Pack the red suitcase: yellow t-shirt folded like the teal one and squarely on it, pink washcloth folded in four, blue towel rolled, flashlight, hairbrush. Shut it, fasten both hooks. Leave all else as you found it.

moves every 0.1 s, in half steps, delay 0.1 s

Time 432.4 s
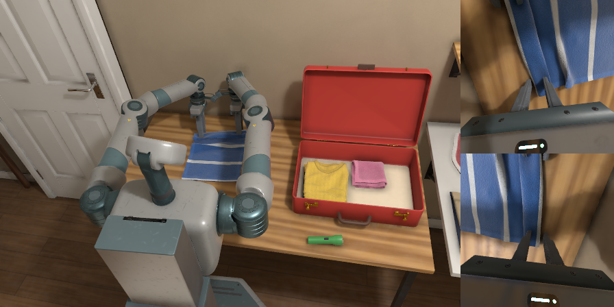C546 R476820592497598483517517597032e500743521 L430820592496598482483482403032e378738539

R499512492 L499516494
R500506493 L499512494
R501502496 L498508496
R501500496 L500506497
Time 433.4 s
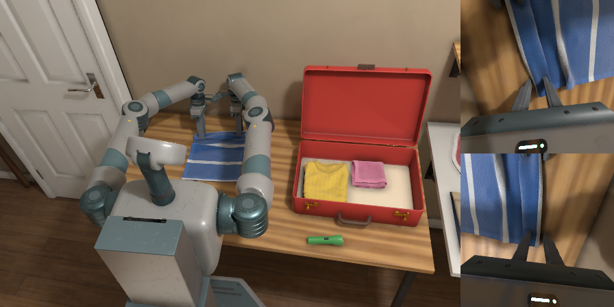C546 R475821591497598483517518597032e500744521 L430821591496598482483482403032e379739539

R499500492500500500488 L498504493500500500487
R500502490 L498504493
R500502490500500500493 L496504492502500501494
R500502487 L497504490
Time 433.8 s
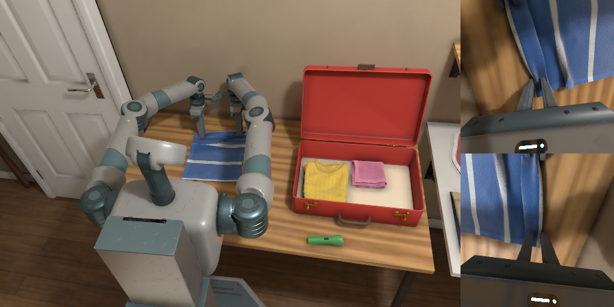C546 R475821591497598483517518597020e501744521 L430821591497598482483481403019e378739539

R500502487500500500495 L496504489502500501495
R500500487 L497504488500500500500
R500500490
R500502490 L498502489
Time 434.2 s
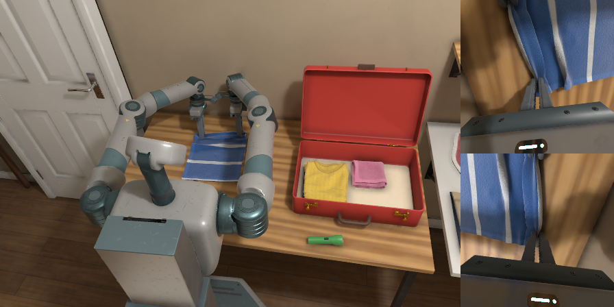C546 R475821589497598483517518597009e504743520 L429821590496598482483482403008e376738539

R500502490 L498502489
R500500490 L497502490
hold
hold
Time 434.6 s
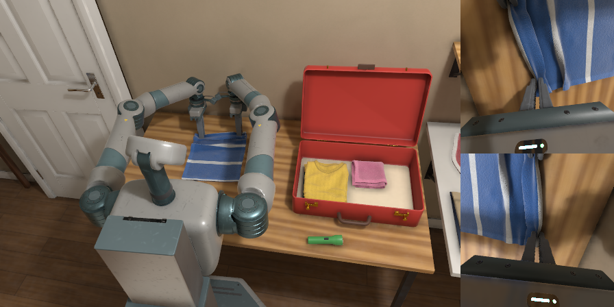C546 R475821589497598483517518597009e505743520 L429821589497598482483482403008e375738539

R501502496
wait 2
R500490493511500498500 L501490506508500499500
R500478490520500497500 L502478517520500497500
R501470486528502496500 L503470520528500496500
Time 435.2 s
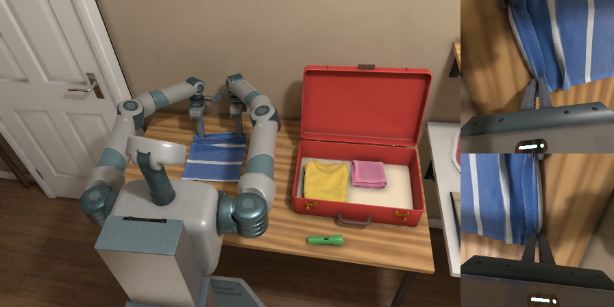C546 R475821588497599483517517597009e507742520 L429821589497598483483483403008e374737539

R500468483531502496500 L502468517532500494495
R499474482532500494495 L501474508532500494500
R498482483532500494500 L500480500535500494500
R497488480534500495500 L499488492535500494500e446462492
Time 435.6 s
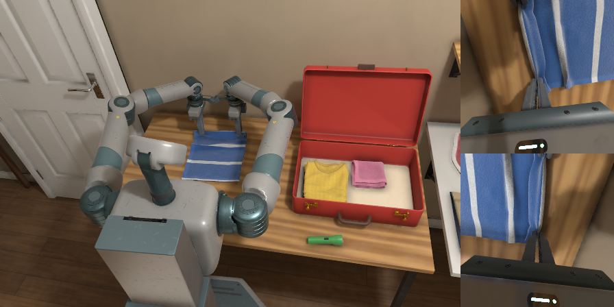C546 R475816586500600501517499598008e522735516 L430816592499600500483499401005e366731538

R497490480535500494500e553472477 L497490488536500492500e449464491
R497492478536500495500e546472479 L498492483535500494500e453468489
R497496478536500495500 L498494483536500495500
R497498478535500494500 L496496482536500495500
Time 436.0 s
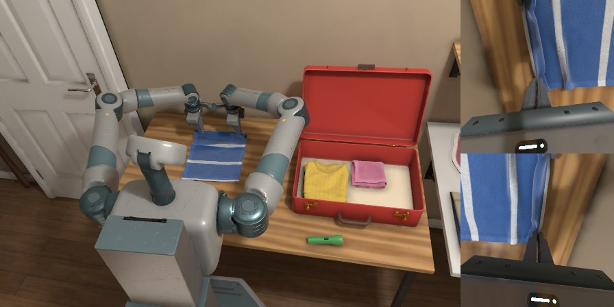C546 R475815583504598521517479596005e532730512 L430815591503598520484520403005e356724537

R497500478535500494500 L497500480535500494500
R497500478535500494500 L499500479536502492500
R497502478535500494500 L497502478536502492500
R497504478535500494500 L498504476538500493500
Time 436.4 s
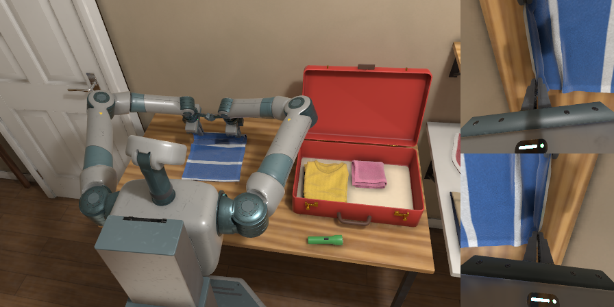C546 R474815580507591540516459590005e537727509 L429814588506592539485540410005e350721535

R496506479535500494500 L497506475534500495500
R498504483525500497500 L499504482524500495500
Le497508500
L500498497506500499500
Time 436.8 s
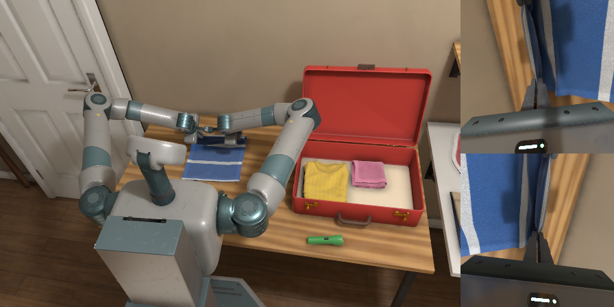C546 R473816577510582556514443581005e540730508 L429816584509582556486557419005e347723535

hold
hold
hold
R499498492510500497500 L498500489508500499500
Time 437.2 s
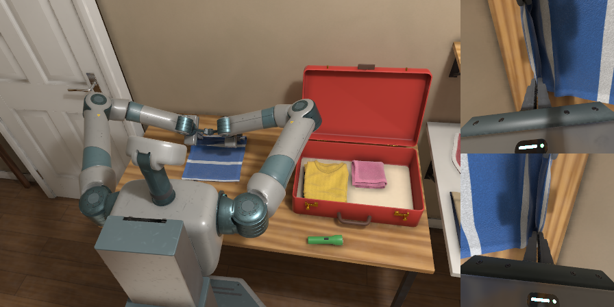C546 R473816576510581558514441580005e540730508 L429816584509581558486559420005e347723535

R498500483518500496500e502510501 L496500479517500498500
R498502476524500495500 L495502471522500497500
R497502475524500495500 L496500472524500495500
R497502478521500496500 L498502473521500496500
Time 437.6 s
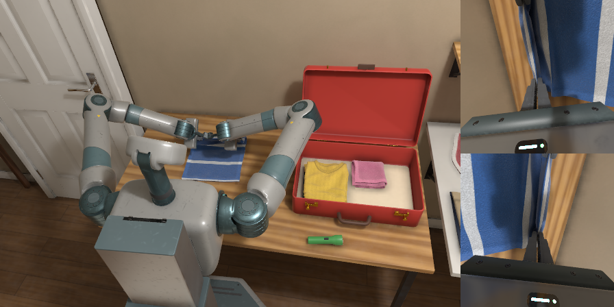C546 R473816575511576564513435575005e540731508 L428816582510577563487564424005e346725535

R497502480518500496500 L497504478518500496500
R499504482515500496500 L499504479517500498500
R498504483514500498500 L497504480514500498500
R496506485511500498500 L498504483514500498500
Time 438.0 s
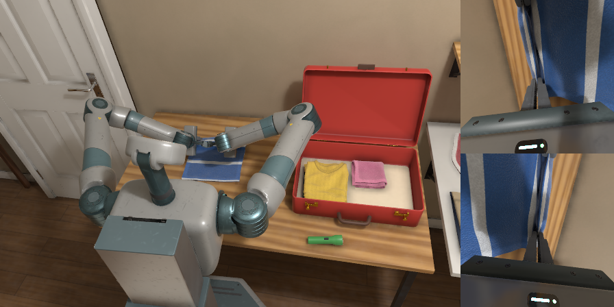C546 R473817571513569571512427568005e540735508 L428817578512569571488572432005e345729536

R497504488510500500500 L498504486
R497504490 L500504490507500498500
hold
L501500496503500500500
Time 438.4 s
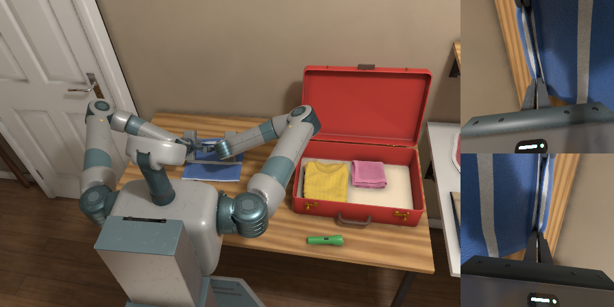C546 R472818569513565575512424564005e540738509 L428818576513565575489576436005e346733536

R501498498501500498500
hold
hold
R500498500500500500510 L499496502500500500510
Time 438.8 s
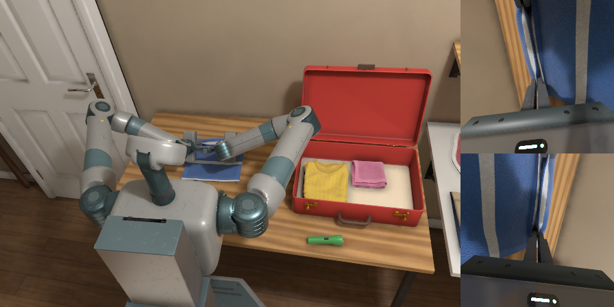C546 R472818569513564576511423563005e539738509 L428818575513564575489577437005e346733536

R500496503497500500512 L500494503497500500512
R500494503494500501500 L499492504496500502500
R502494501492500501504 L500490503492500501504e504478498
R501486498486500502500 L500484500486500502500
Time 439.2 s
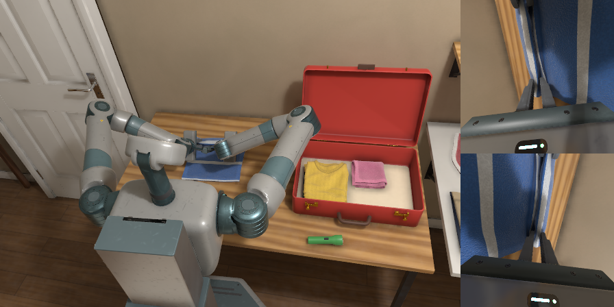C546 R472817570513565575511424564016e540737509 L428817576513565575489576436017e346733536

R501478496479500504504e508458493 L500476497478500503504
R499468494471500505500 L498468493471500505500
R498466493462500507500 L498466493462500507500
R499472494460500507500 L499472494460500507500
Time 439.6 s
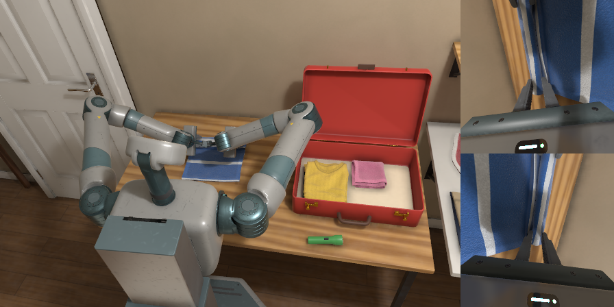C546 R473815569512573568512431572024e541732508 L428815576511573567488568428024e345725535

R498478499460500507504 L501478498460500507504
R500486503460500507500 L502486501460500507500
R500486507461500508500 L501488506460500507500
R500490510458500509500 L503490510460500507500
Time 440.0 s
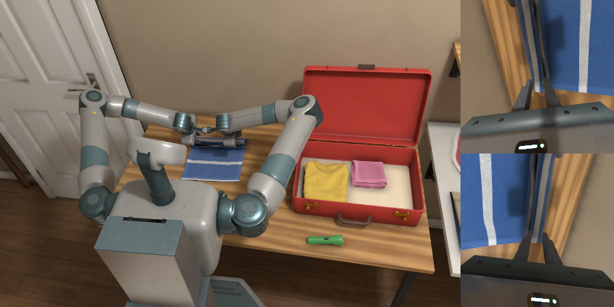C546 R473811569509587549515450585028e541724506 L428811576508587549485549414028e346717533

R499490514458500509504 L502490514458500506504
R501492518457500507500 L502494517458500506500
R501494518460500507500 L504496518458500506500e542518511
R500496513471500505500 L504496511469500504500
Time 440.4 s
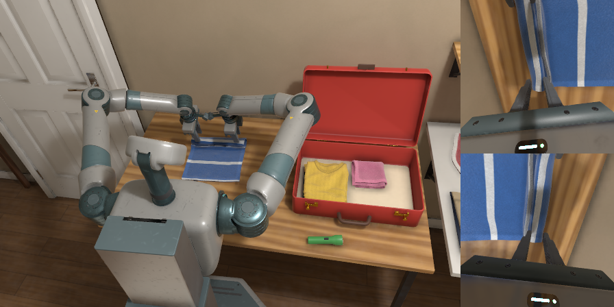C546 R473810572505596527517473595032e538723508 L428810578504596527484527405032e349716534

hold
hold
hold
hold
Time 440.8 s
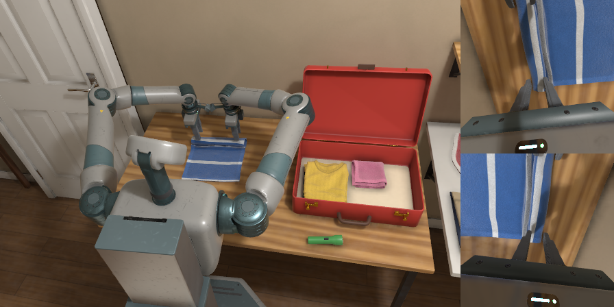C546 R473810574503599514517486598032e535725510 L428809580502599513483513402032e353717535

hold
R502508514489500502495 L501508516490500503495
R502516527479500504490e457528523 L504516528480500503490
R503524532476500505500e451534525 L505526534478500503500
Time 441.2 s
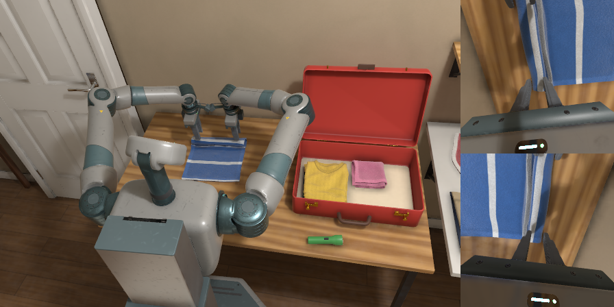C546 R473810574503599513517487598027e534725510 L428809580502599513483513402027e354718535

R503530525479500504500 L504530528480500503500
R503532512 L502532514
R500532503 L500530503
R500530500 L500530497
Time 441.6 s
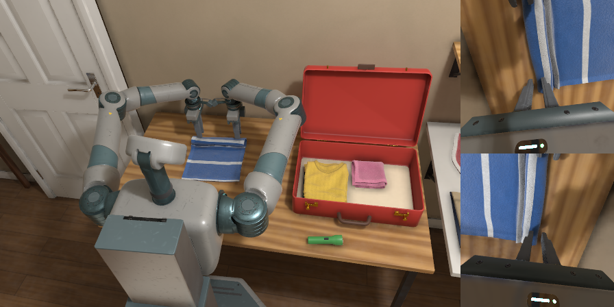C546 R474814579500600500517500599022e527730514 L429814585500600500483500401022e361725538

R500526500 L500526500500500500500
R501518506 L501518506
R503510512 L502510514
R503502522 L503506522
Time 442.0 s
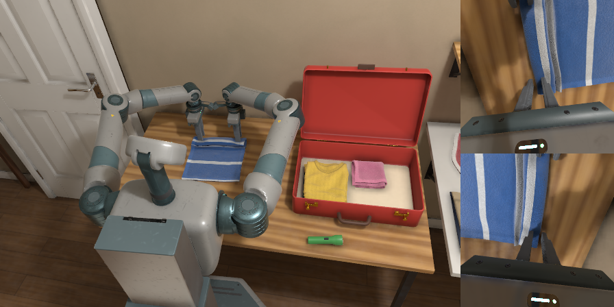C546 R474819579500600500517500599022e527734514 L429819586500600500483500401022e362728538

R504500531 L504504531
R503500530 L505500534
R503500525 L502500527
R504498515 L502496517
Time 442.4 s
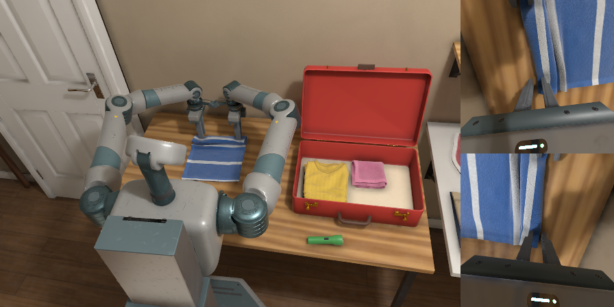C546 R474819584500600500517500599022e523735516 L430819590500600499483499401023e366731538

R502492507 L500492507
R500488500 L500486503
R500484500 L500484500
L500486497
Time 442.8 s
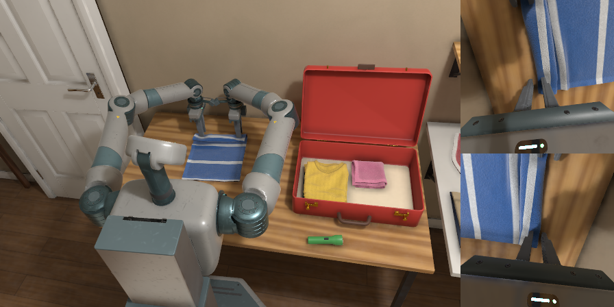C546 R475819586500600500517500599022e522735516 L430819593500600500483499401022e367731539

L500490497
R500494497
R500496497
hold
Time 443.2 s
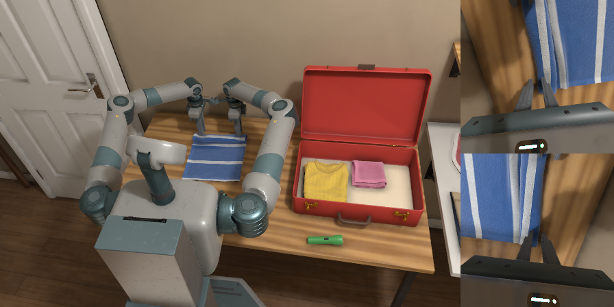C546 R475817586500600500517500599022e522735516 L430817593500600500483500401022e367730538

hold
R498498486e500496500 L498498486e500498500
R497498475 L497498475e491492498
R495498464 L494498465e484488498
R495498461 L495498461
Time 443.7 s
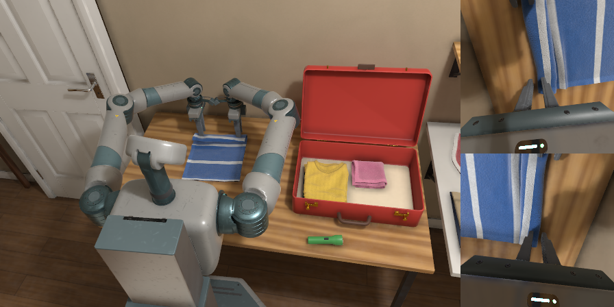C546 R475817584500600500517500599022e523733516 L430817591500600500483500401022e366729538

R496500462 L495498461
R495500464 L495500461
R495500464 L495500461
R496498462 L495500461
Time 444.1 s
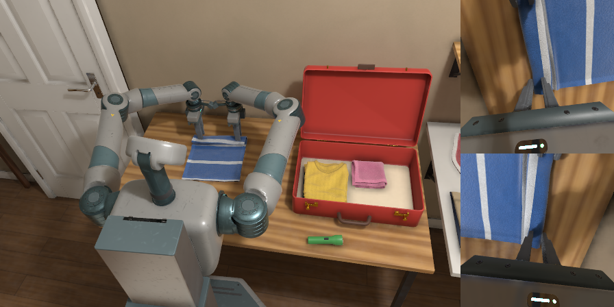C546 R474817579500600501517499599022e527732514 L429817585500600500483500401022e362727538

R496498462 L493498462
R495498464 L495498464
R497498475 L497498475
hold
